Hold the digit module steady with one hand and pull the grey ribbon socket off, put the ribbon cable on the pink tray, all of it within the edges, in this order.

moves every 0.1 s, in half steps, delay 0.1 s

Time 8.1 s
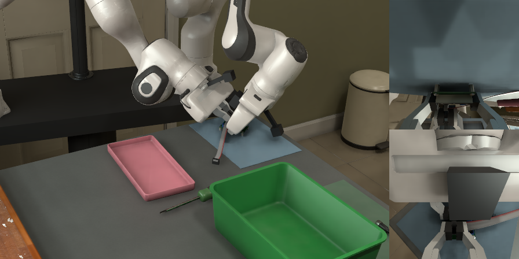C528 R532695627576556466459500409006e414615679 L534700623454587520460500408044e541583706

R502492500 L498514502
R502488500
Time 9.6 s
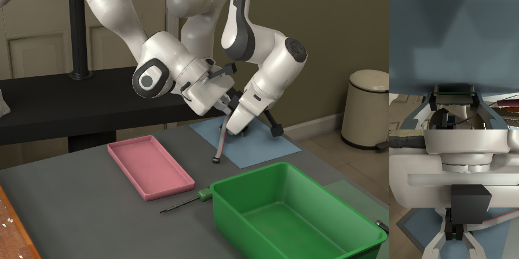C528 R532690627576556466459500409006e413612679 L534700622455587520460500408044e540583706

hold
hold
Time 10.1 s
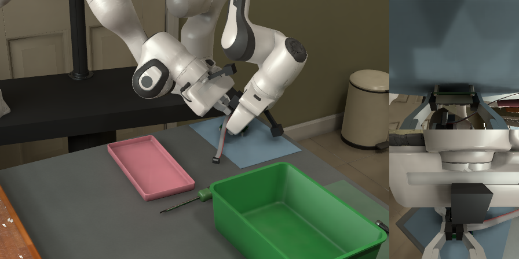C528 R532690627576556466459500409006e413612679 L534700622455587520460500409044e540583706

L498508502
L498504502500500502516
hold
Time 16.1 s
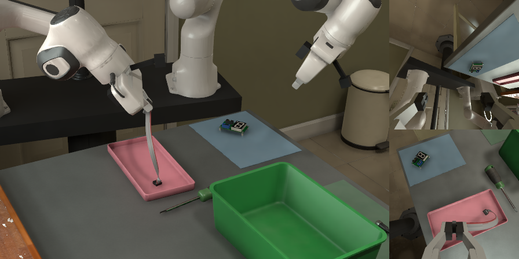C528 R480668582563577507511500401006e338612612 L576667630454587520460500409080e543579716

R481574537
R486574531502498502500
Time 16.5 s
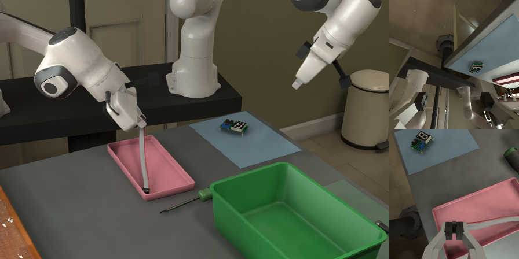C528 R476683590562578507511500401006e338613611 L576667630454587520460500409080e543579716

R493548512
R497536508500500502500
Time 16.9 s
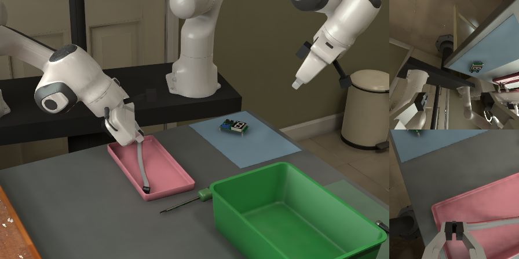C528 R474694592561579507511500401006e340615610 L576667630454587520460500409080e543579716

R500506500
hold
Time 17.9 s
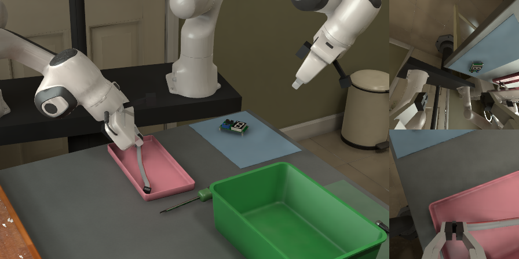C528 R474696592561579507511500401006e340616610 L576667630454587520460500409080e543579716

R500500502500500500510
R500500502500500500509
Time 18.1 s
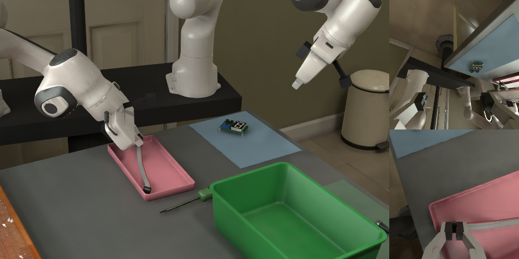C528 R474696592561579507511500401006e340616610 L576667630454587520460500409080e543579716

hold
hold
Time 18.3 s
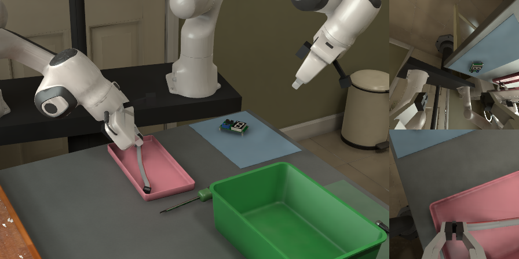C528 R474696592561579507511500401006e340616610 L576667630454587520460500409080e543579716

R500498500
R498488500
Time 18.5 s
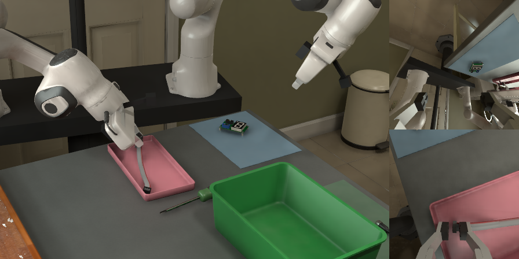C528 R474696592561579507511500401015e340616610 L576667630454587520460500409080e543579716

R492474499
R488462503
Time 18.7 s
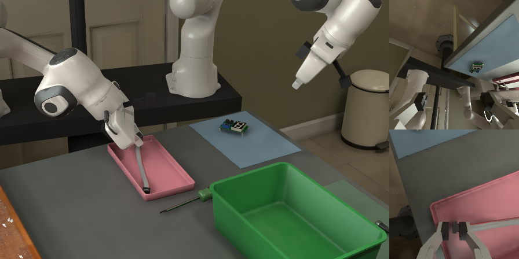C528 R474695592561579507511500401015e340616610 L576667630454587520460500409080e543579716

R482454505500500500540
R475442510500500500540
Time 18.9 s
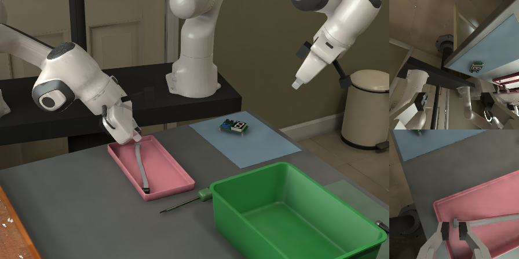C528 R472691593561579507511500401015e338614611 L576667630454587520460500409080e543579716

R467434514500500500540
R465430520500500500540
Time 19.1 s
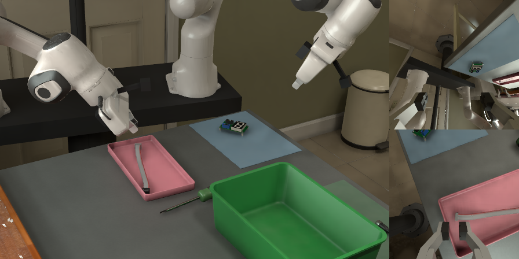C528 R470685594561579506511500401015e334610613 L576667630454587520460500409080e543579716

R460430521500500500540
R462436521500498500540
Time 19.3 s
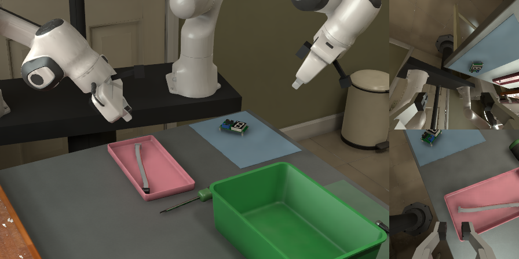C528 R466677596561579506510500401033e328606616 L576667630454587520460500409080e543579716

R467446518502498500526
R475456514
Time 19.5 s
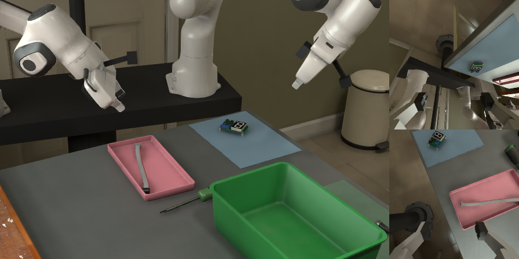C528 R461670598561579506511499401073e322602619 L576667630454587520460500409080e543579716

R481466511
R490482505
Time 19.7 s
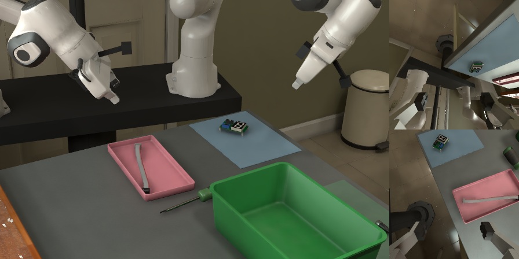C528 R458665600561579506511500401080e318601621 L576667630454587520460500409080e543579716

hold
hold
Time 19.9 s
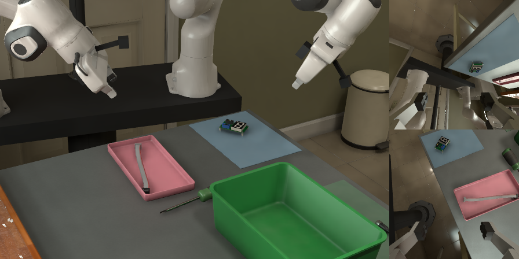C528 R457663601561579507511500401080e316601622 L576667630454587520460500409080e543579716

hold
hold
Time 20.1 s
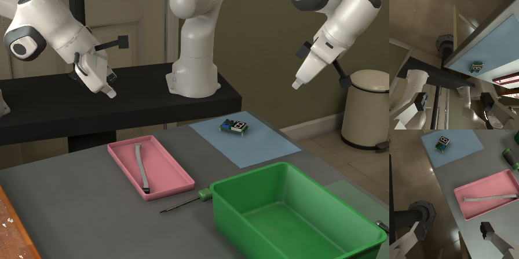C528 R457663601561579507511500401080e316601622 L576667630454587520460500409080e543579716

hold
hold
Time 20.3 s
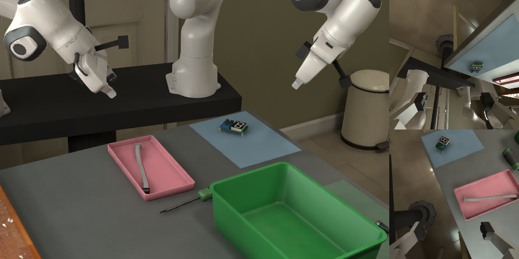C528 R457663600561579507511500401080e316601622 L576667630454587520460500409080e543579716

hold
hold
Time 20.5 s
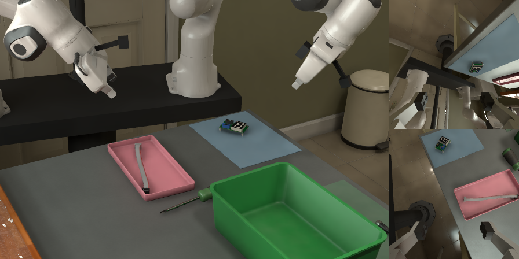C528 R457663600561579507511500401080e316601622 L576667630454587520460500409080e543579716

hold
hold
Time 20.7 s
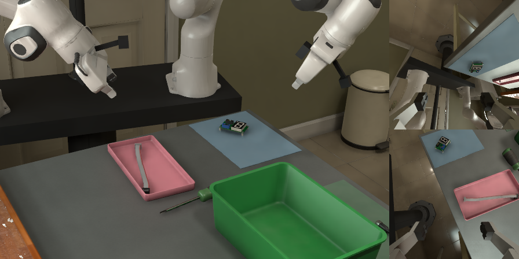C528 R457663600561579507511500401080e316601622 L576667630454587520460500409080e543579716

done
